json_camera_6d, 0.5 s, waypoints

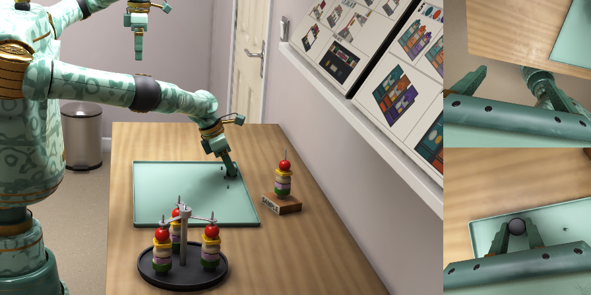R 28 62 2034, 40 84 37, 14 34 -93, 31. L -252 -290 2155, -6 94 34, 12 34 -93, 110. Base. Camera 771, 5 -94 -34
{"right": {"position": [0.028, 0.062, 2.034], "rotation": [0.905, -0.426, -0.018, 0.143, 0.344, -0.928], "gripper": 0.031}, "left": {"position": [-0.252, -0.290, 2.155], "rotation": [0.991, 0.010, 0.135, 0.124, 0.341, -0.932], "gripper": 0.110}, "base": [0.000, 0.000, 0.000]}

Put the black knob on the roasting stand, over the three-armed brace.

{"right": {"position": [-0.005, 0.058, 1.842], "rotation": [0.904, -0.428, -0.014, 0.147, 0.341, -0.928], "gripper": 0.000}, "left": {"position": [-0.252, -0.290, 2.154], "rotation": [0.991, 0.009, 0.135, 0.124, 0.342, -0.931], "gripper": 0.110}, "base": [0.000, 0.000, 0.000]}
